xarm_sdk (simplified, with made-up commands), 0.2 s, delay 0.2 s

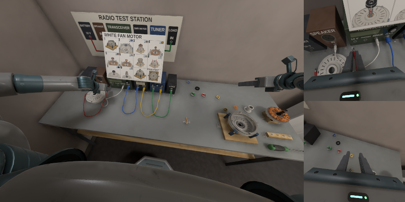R 645 -470 229, 65 12 -75, 18 -98 0, 37. L 625 447 57, 60 1 -80, 1 -100 0, 11. Base. Camera 127 11 660, 58 9 -81, 15 -99 0
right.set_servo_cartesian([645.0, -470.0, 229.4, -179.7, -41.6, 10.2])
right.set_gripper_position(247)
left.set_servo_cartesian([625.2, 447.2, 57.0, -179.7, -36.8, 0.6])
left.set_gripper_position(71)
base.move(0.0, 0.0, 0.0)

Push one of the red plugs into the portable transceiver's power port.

right.set_servo_cartesian([644.6, -469.7, 229.7, -179.7, -41.7, 10.2])
left.set_servo_cartesian([629.8, 438.6, 52.3, -179.9, -37.0, 0.6])
left.set_gripper_position(0)
base.move(0.0, 0.1, 0.0)
